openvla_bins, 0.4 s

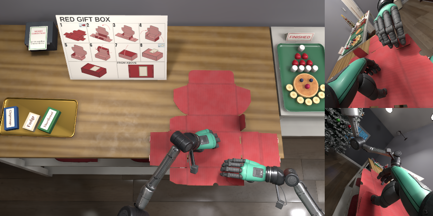R 259 258 1244, -63 13 77, -76 -30 -58, 53, tips 15 14 124, 21 82 125, 4 83 125, -12 83 122, -28 85 109. L 171 162 1302, 0 30 96, -97 25 -8, 56, tips 14 -11 124, 21 -83 126, 4 -82 125, -13 -83 121, -27 -85 109. Base. Camera 2164, 0 -31 -95

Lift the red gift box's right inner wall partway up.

170 113 82 128 128 128 149 127 127 128 128 128 128 128 128 128 128 128 128 128 128 128 128 128 128 128 128 128 104 128 128 128 128 128 128 129 128 128 128 128 128 128 128 128 128 128 128
